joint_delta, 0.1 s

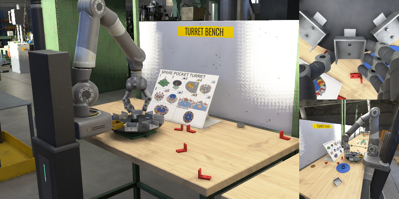R joints 19 5 29 132 -17 52 -134, 420 61 961, -1 0 -100, -69 73 1, 55, tips 0 -39 175, 30 38 178, 0 39 178, -30 32 177. Torso joints 727. Base. Camera -743 -1428 1450, 63 74 -23, 76 -65 -3

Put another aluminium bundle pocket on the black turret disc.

R498506499503498490508485t500510498i500491499m500491499r500501500 B500500500
